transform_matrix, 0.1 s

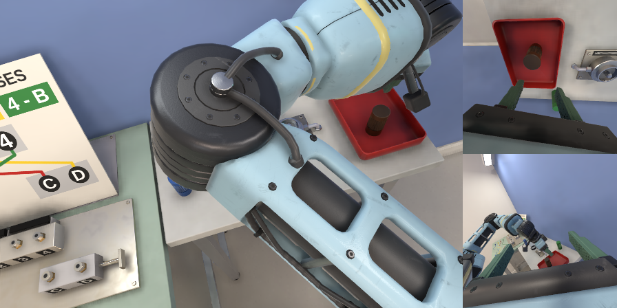R 413 -86 343, 46 88 -8, 87 -47 -13, 110. L 516 167 98, 31 -6 -95, 20 98 1, 62. Base. Camera 162 432 569, 52 3 -85, -20 -97 -15
right matrix: 0.156 0.874 0.461 0.413 0.008 -0.468 0.884 -0.086 0.988 -0.134 -0.080 0.343; gripper: 0.110
left matrix: -0.929 0.198 0.311 0.516 0.190 0.980 -0.057 0.167 -0.316 0.006 -0.949 0.098; gripper: 0.062
base: 0.000 0.000 0.000

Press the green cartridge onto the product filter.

right matrix: 0.156 0.873 0.461 0.414 0.009 -0.468 0.884 -0.085 0.988 -0.134 -0.081 0.343
left matrix: -0.933 0.139 0.333 0.560 0.134 0.990 -0.038 0.190 -0.335 0.009 -0.942 0.095; gripper: 0.065
